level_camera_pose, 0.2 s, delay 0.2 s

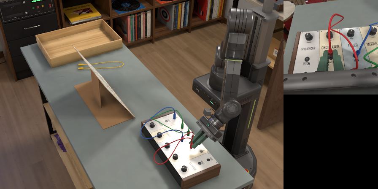R 220 1146 1062, -69 64 -34, -44 0 90, 10. Base. Camera 2118, 0 63 77, 100 0 0
R555786516431564466456500590010 B500500500

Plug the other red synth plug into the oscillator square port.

R555788515431564466456500590000
